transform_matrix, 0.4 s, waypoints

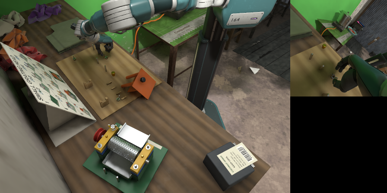R -90 -603 855, -1 0 -100, -74 67 1, 28, tips 15 25 124, 23 68 125, 6 68 125, -10 40 66, -21 39 60. Base. Camera 837 -440 1556, -64 4 -77, 8 100 -2
matrix: -0.670 -0.742 -0.006 -0.090 -0.742 0.670 0.001 -0.603 0.003 0.005 -1.000 0.855; gripper: 0.028; thumb: 0.015 0.025 0.124; index: 0.023 0.068 0.125; middle: 0.006 0.068 0.125; ring: -0.010 0.040 0.066; little: -0.021 0.039 0.060
base: 0.000 0.000 0.000

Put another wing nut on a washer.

matrix: -0.687 -0.727 0.001 -0.090 -0.727 0.687 -0.002 -0.603 0.000 -0.002 -1.000 0.824; gripper: 0.027
